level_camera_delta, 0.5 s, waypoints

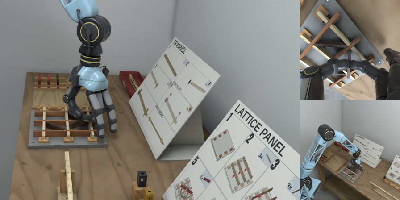R -149 531 1099, -6 100 -5, 85 3 -52, 0, tips 0 -14 159, 30 95 176, 0 9 161, -30 95 176. Camera 569, 4 38 93, 99 -11 0

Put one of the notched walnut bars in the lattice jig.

R499507499508500495499t500509495i500501499m500486492r500500500
